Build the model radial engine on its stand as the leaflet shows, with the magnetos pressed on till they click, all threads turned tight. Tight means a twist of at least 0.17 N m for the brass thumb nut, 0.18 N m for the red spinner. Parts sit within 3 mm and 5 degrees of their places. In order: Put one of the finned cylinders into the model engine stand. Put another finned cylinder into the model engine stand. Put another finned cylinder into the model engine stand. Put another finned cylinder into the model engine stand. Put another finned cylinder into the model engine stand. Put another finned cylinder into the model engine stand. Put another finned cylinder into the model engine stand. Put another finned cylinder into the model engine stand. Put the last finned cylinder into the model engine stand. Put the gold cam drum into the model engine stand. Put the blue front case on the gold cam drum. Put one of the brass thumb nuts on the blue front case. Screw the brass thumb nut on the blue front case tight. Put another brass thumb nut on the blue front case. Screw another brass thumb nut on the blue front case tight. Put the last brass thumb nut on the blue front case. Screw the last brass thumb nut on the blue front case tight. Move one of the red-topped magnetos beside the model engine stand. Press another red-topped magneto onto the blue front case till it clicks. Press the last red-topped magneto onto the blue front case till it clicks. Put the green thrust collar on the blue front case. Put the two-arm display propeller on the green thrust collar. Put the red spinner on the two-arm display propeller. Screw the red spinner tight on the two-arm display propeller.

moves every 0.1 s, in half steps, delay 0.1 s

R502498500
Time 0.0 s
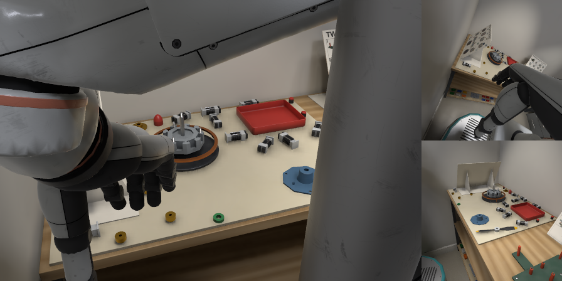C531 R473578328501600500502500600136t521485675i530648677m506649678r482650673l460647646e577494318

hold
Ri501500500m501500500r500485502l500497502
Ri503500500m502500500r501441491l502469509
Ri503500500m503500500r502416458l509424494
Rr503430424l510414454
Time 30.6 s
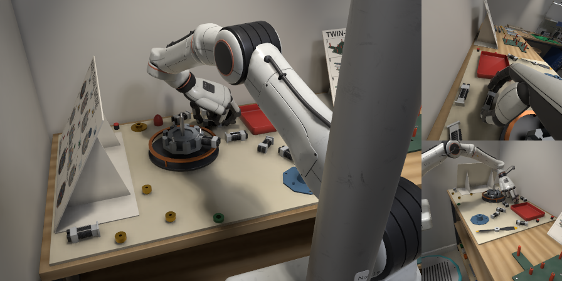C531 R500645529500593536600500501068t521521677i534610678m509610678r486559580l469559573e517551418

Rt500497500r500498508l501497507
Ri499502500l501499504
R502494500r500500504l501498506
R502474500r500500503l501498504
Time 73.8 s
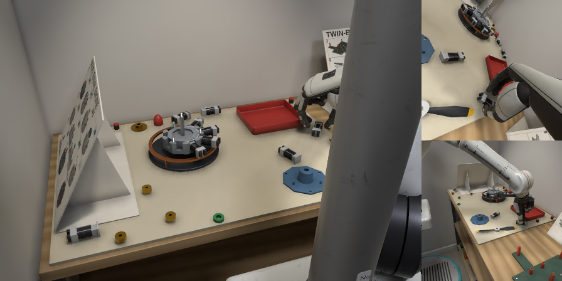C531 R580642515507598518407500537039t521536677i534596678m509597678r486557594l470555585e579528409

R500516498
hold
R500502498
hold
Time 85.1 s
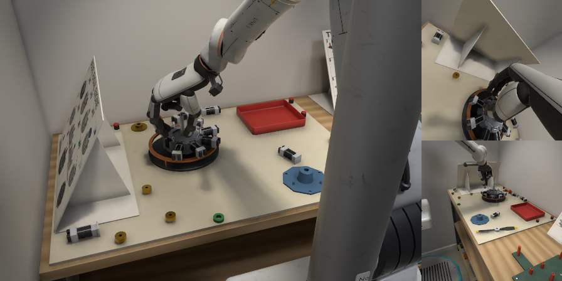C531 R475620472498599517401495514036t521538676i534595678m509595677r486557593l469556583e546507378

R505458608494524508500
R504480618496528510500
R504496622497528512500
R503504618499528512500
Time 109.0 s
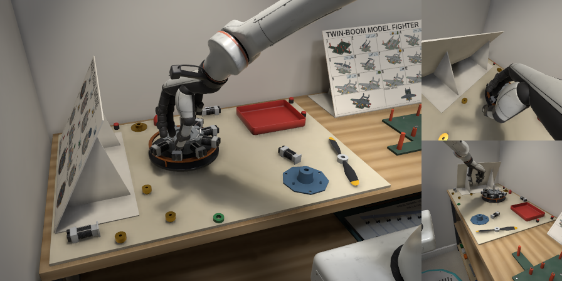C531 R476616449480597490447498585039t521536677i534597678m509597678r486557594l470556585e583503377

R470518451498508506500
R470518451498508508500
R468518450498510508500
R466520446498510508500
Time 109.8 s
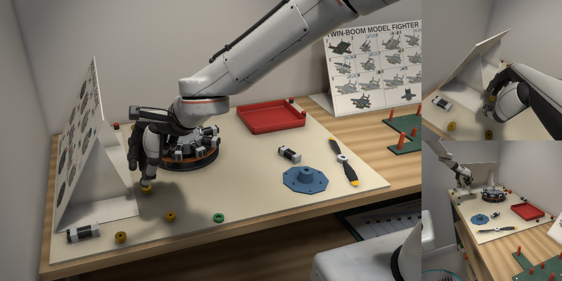C531 R459625426469595492461495592039t521536677i534597678m509597678r486557594l470556585e575505373

R457524434498512510500
R465520442498510508500
R472516457500506506500
R480512467500504504500
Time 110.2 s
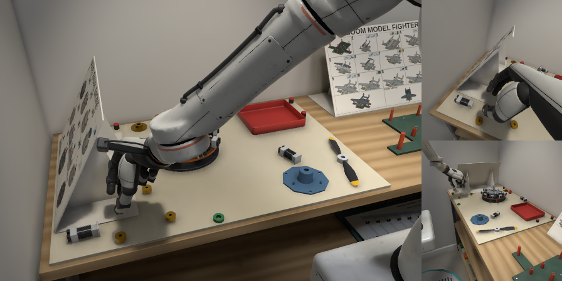C531 R449631411462592495470493595039t521536677i534597678m509597678r486557594l470556585e566508370

R487508477498504504500
R495502488
hold
hold
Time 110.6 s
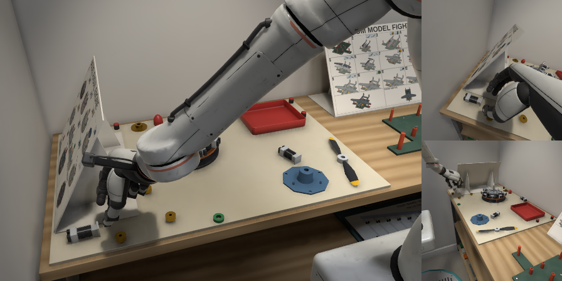C531 R445633406460591495473493596039t521536677i534597678m509597678r486557594l470556585e562510369

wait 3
R500500502
hold
R502498502
hold
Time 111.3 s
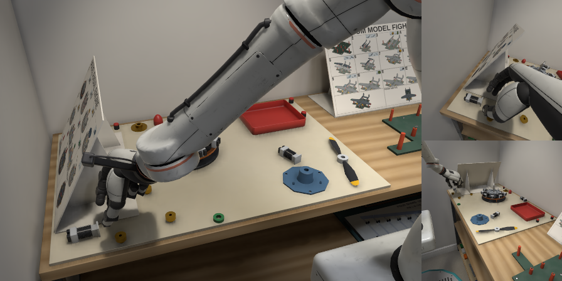C531 R445633406460591495473493596039t521536677i534597678m509597678r486557594l470556585e562510369

hold
R486510499
R470522501
R464532500
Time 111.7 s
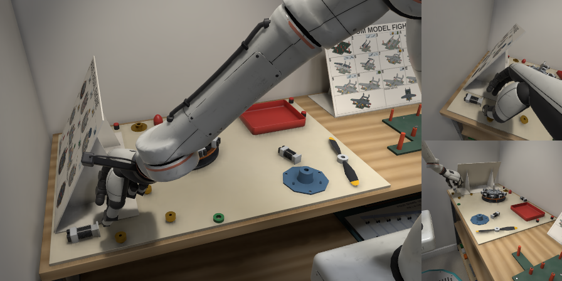C531 R444634406460591495473493596039t521536677i534597678m509597678r486557594l470556585e560511369

R464534498
R472534497
R480530495502500502500
R488522495
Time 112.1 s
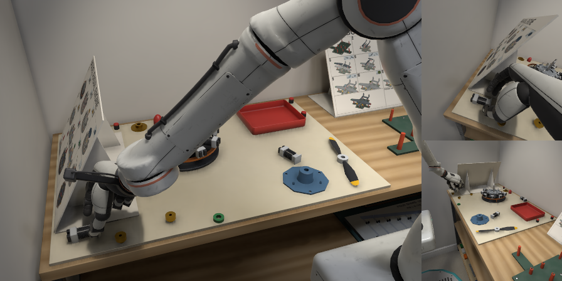C531 R436642406460592495473493596039t521536677i534597678m509597678r486557594l470556585e551517370

R492516496
hold
R500500498
hold
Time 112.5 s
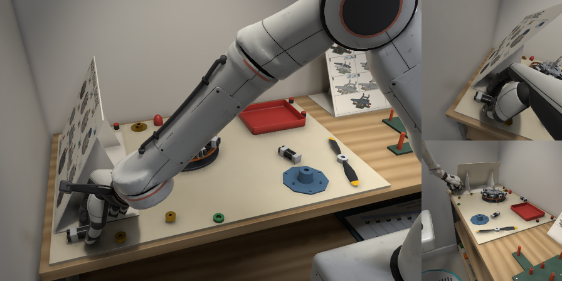C531 R434645405460591496473492596039t521536677i534597678m509596678r486557594l470556585e547519370

hold
Rt500503500i500496499m500498500
Rt500505500i500494500m500496500
Rm500495500
Rt500504500i500495500m500495500
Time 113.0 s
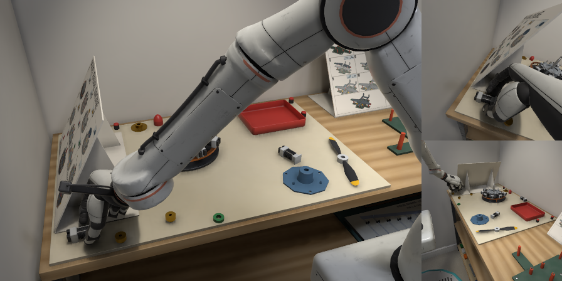C531 R433646405460591496473492596034t522539677i534593678m509595678r486557594l470556585e547519370

Rt500504500i500494500m500495500
Ri500494500m500495500
Rt500504500i500495500m500495500
Rt500504500i500494500m500495500
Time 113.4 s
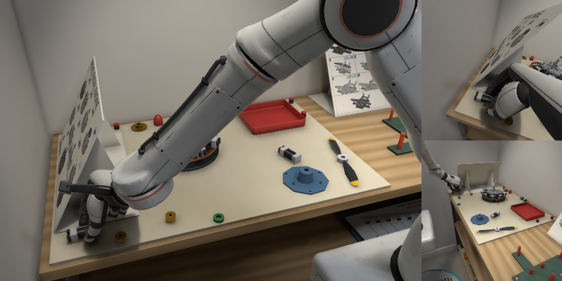C531 R433646405460591496473492596022t522544677i534586678m509588678r486557594l470556585e547519370

Rt499499500i500499500m500495500
Rt500504499i499498499m499499499
Rt500510497i499496498m499498498r500500497l501500497
Rt501517495i499493497m499496497r500500496l501501496
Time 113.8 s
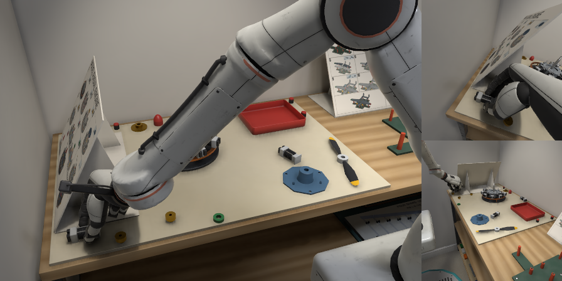C531 R433645405459591496473492596020t522543677i534584678m509584678r486557594l470556585e547519370

R504498500m500494498r500500496
R510492502i499492498r500500496l501501496
R516484505r500500496
R522478507r500500496l501501497
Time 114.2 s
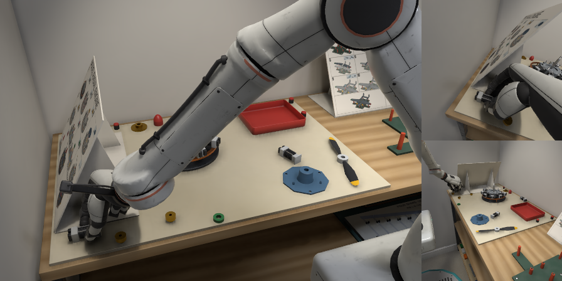C531 R434645406460591496473492596017t521546676i534583678m509585678r486557589l470557580e548519370

R528476509r499501496l500501497
R539480514
R551484518m499494497r500501496l500501497
R561490521
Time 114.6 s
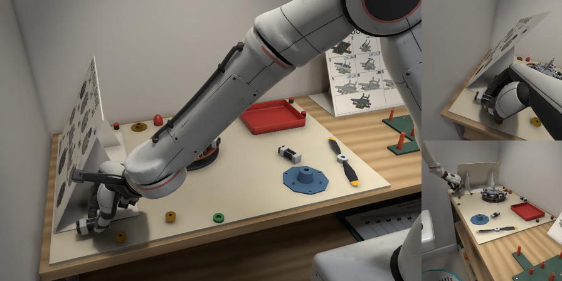C531 R440641408459591496473492596017t521546676i534583678m509585678r486558584l470558576e554515370

R565496521r500501497l500501497
R563498521
R563500523r499502498
R555504519
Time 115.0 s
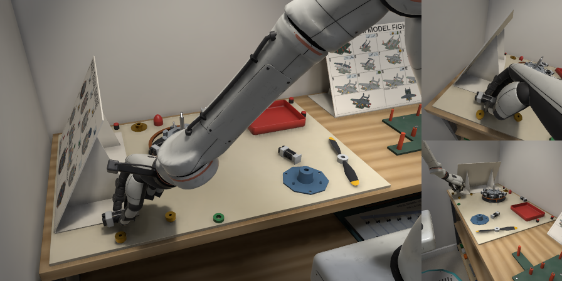C531 R454640412459591496473492596017t521546676i534583678m508585677r486559581l469559573e563510371

R545510514
R531516511
R522522509
R512520503
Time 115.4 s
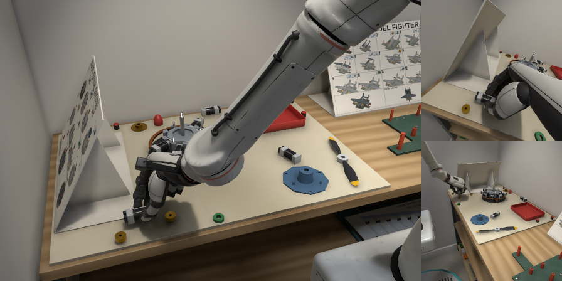C531 R463642416459591496473492596017t521546676i534583678m508585677r486560580l469559572e567508372

R508514500
R504506500
hold
R502500500
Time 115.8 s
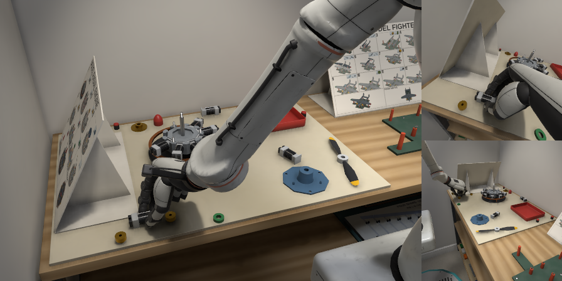C531 R465645416459591496473492596017t521546676i534583678m508585677r486560580l469559572e565509373

hold
Rt501511497i499494498m500496498r500501499
Rt500504499i499498499m500498499r500501500
Rt500499500i500501500m500501500r500499500
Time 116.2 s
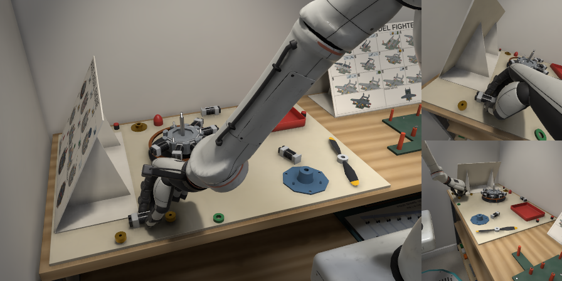C531 R465645416459591496473492596017t521546676i534583678m508585677r486560580l469559572e565509373

Rt500499500i500501500m500501500r500499500
Rt500498500i500502500m500502500
R502498500t500498500i500503500m500502500
Rt500494500i500508500m500506500r500500502l500499502
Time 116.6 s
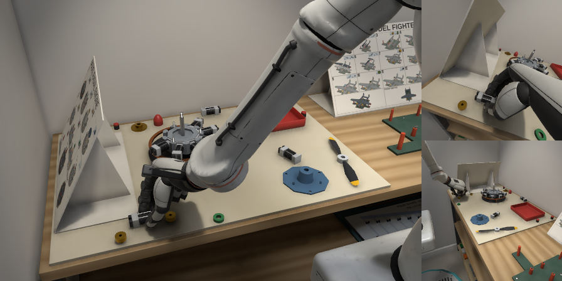C531 R465645416459591496473492596021t521543676i534585678m509587678r486559580l469559572e565509373

Rt500492500i500512500m500509500r500497504
Rt500495500i500509500r500498508l501497507
Rr500499506l501498505
Rr500500504
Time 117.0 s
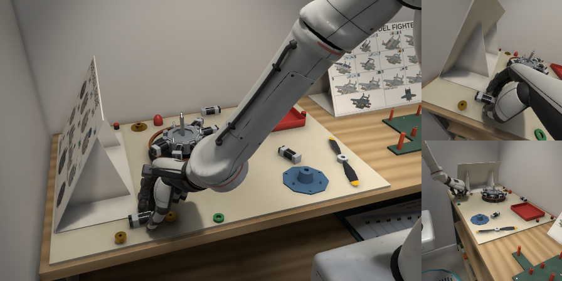C531 R465645416459591496473492596038t521536676i534596678m509596678r486557586l469556577e565509373

R500498500500500496500r500500503l500500502
R498498500500500494500r500500503l500500502
R496496498500498492500r500500503l501500502
R494496498500498490500r500500503l501500502
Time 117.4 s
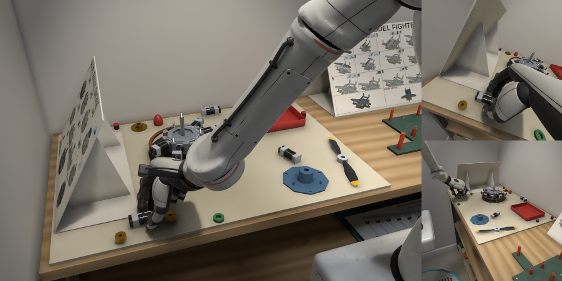C531 R465645416462593496472493596039t521536676i534597678m509596678r486557590l469556580e565509373

R492496498503498486500r500500503l501500502
R490498498503498484500l500500503
R490498498501498484500
R488496497501498484500
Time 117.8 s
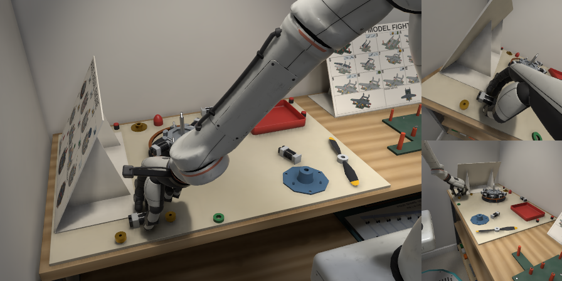C531 R463645416473596496470495595039t521536676i534597678m509596678r486557593l470556583e563510372

R488496497501498484500
R490500496501498484500
R492500496501498486500
R492500498501498488500
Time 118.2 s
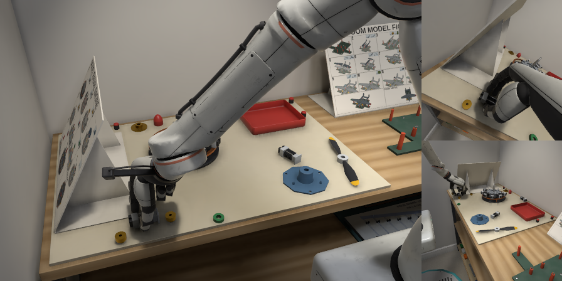C531 R461645415485599496469499595039t521536676i534597678m509596678r486557593l469556584e560511372

R496500498500498490500
R498500498500498492500
hold
R500498500
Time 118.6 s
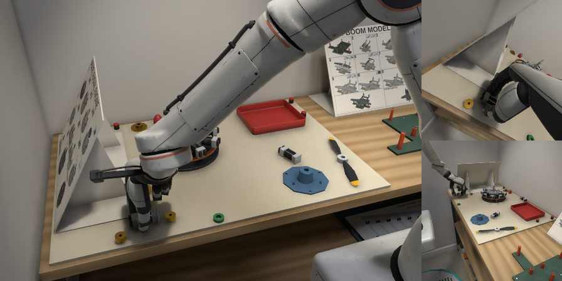C531 R460646414492600496468501595039t521536676i534597678m509596678r486557593l469556584e557513372

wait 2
Rt500502500i500496499m500498500
Rt500508500i500491500m500492500
Rt500511500i500489500m500489500
Rt501503500i499499500m500499500
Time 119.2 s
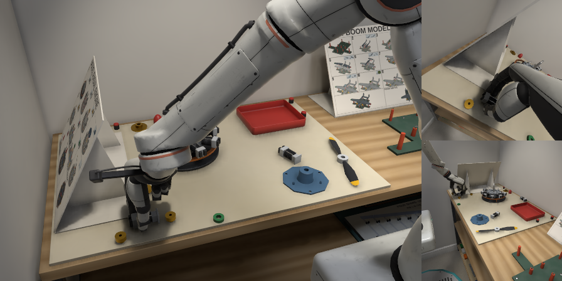C531 R460646415492600496468501595029t521541676i534591678m509591678r486557593l469556584e557513372

Rt502513497i499494498m500495498r500500497l501500498
Rt503524492i498489496m500490495r500500496l501501496
Rt503531489i498484495m499485494r500500496
R502496500m499487495r500500496l501501496
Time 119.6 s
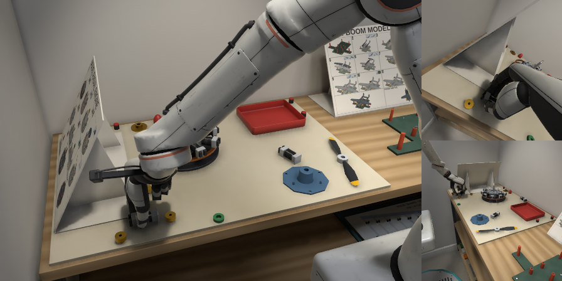C531 R460646415492600496468501595019t522547676i534588678m509587677r486557590l470557581e557513372

R502492500i497483495m499487495r500500496l500501497
R502486500r500501496l500501497
R502482500t503529489r500501496l500501497
R502480500r499501496l500501497
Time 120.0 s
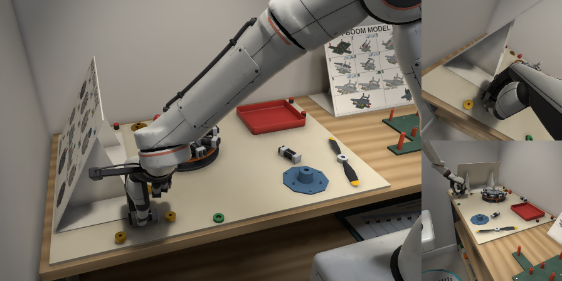C531 R460644415492600496468501595018t521547676i533588678m508586677r486558585l470558577e558513372

R502482500t503528490i498485495r499501496l500501497
R502488500t503526490m500488495l500501497
Rt502526491m500489495r500502498
Rt502525491i498486495r500502498
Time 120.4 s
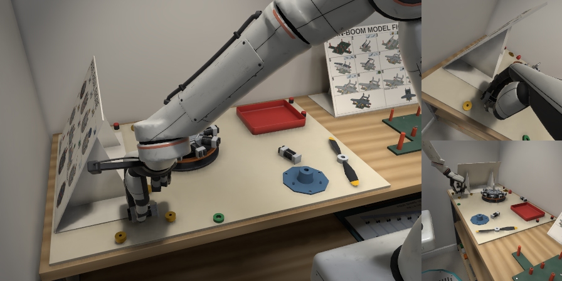C531 R460641415492600496468501595018t522548676i533588678m509587677r486558581l469559573e560511372

Rl500500499
R502494500t502524492m499490496r499502499
R502478506
R501460518500502500500
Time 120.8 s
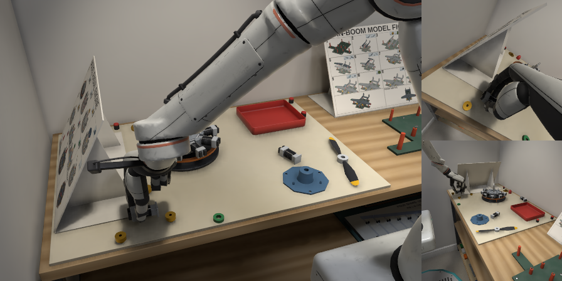C531 R460641415492600496468501595018t521547676i533588678m509587677r486561580l469560572e560511372

R500450540498504500500
R501450564494506498500
R498458588492508498500
R497464606490510500500
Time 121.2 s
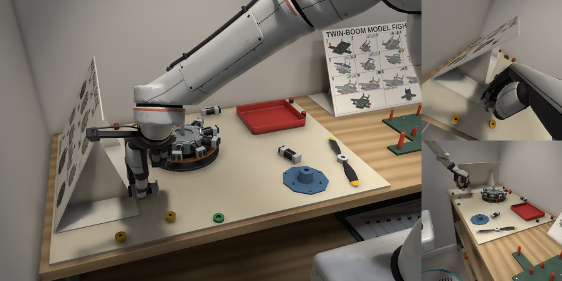C531 R459630425492600494471504596019t521547676i533587678m509587677r485561580l468560572e563510374

R499472614490512502500
R499474616492512502500
R499476618492510500500
R499476614492510500500
